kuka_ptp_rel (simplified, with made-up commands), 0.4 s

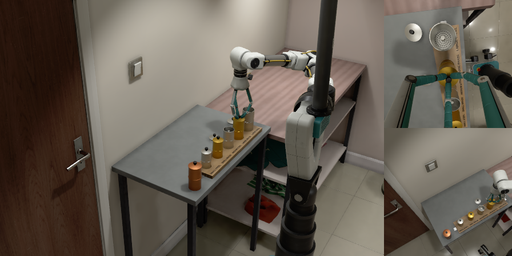R joints 87 72 -71 134 101 -101 -77, 425 -294 133, -4 3 -100, -76 65 5, 11, tips 0 -10 199, 10 7 199, -12 8 199. Torso joints 324. Base. Camera -365 1523 1223, 43 -75 -51, -87 -50 0

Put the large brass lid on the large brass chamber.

PTP_REL {A1 2.26, A2 -0.21, A3 2.06, A4 -3.72, A5 2.33, A6 -3.65, A7 -2.71}
GRIP(24.7)
SET_thumb({thumb_x 0.0, thumb_y -11.3, thumb_z 0.2})
SET_index({index_x 9.1, index_y 5.3, index_z 0.3})
SET_middle({middle_x -8.5, middle_y 5.6, middle_z 0.4})
SET_base({forward 0.3, left 0.0, turn_left 0.00})
